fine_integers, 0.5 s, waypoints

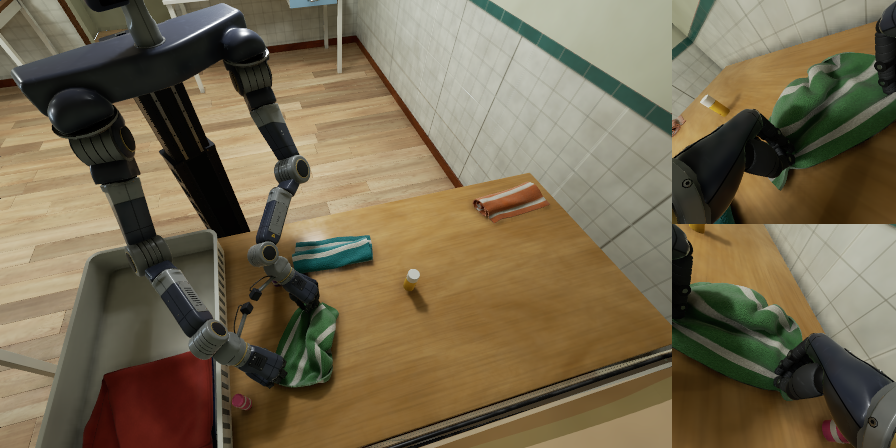R 623 -224 818, 5 11 -99, 92 38 9, 0, tips 16 38 125, 21 53 126, 3 51 126, -13 48 122, -28 49 110. L 554 -55 819, 11 -5 -99, -92 -38 -9, 0, tips 16 -35 125, 22 -51 126, 4 -50 126, -12 -47 122, -28 -49 109. Base. Camera 872 -231 1733, -42 42 -80, 71 70 -1
62339,-22422,81842,-17290,-25949,-1849,0,1563,3823,12476,2064,5272,12587,274,5110,12623,-1278,4756,12197,-2769,4933,10950,55395,-5531,81870,-25836,17350,-1875,33,1554,-3523,12493,2195,-5065,12580,428,-5047,12553,-1242,-4698,12186,-2771,-4905,10898,0,0,0

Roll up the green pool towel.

62592,-22442,82835,-17112,-25906,-1769,54,1896,7136,10853,1945,3478,11786,481,3949,12012,-1269,4804,12183,-2767,4928,10950,55448,-5385,82920,-25866,17360,-1791,0,1888,-6976,10891,1862,-3105,11650,485,-4084,12059,-1249,-4781,12181,-2763,-4897,10874,5,8,1
